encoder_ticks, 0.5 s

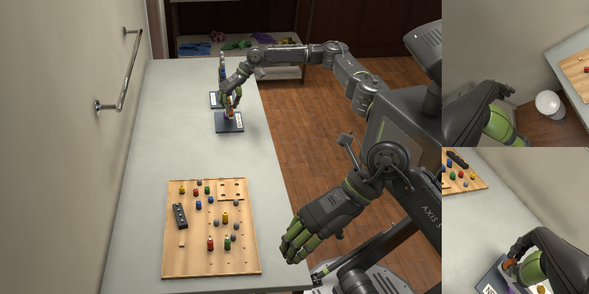R joints 92 104 -94 85 107 -54 -28, 360 -623 128, 0 1 -100, 100 6 0, 9, tips 14 32 123, 24 54 125, 6 58 125, -10 43 55, -22 41 51. L joints 100 54 -62 114 77 -101 55, 455 223 336, 0 0 -100, -100 0 0, 96, tips 15 12 123, 21 -106 124, 4 -106 125, -13 -107 122, -28 -104 102. Torso joints 340. Base. Camera 758 646 949, -21 -76 -61, -96 28 -1
3096,3226,977,3012,3262,1431,1731,9,14,32,123,24,54,125,6,58,125,-10,43,55,-22,41,51,3181,2658,1344,3344,2930,896,2675,96,15,12,123,21,-106,124,4,-106,125,-13,-107,122,-28,-104,102,340,0,0,2048

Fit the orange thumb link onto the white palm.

3129,3226,935,3004,3263,1439,1719,0,15,57,115,21,43,120,6,47,120,-10,43,55,-21,41,51,3181,2656,1343,3343,2929,895,2676,96,15,12,123,21,-106,124,4,-106,125,-13,-107,122,-28,-104,102,340,0,0,2048
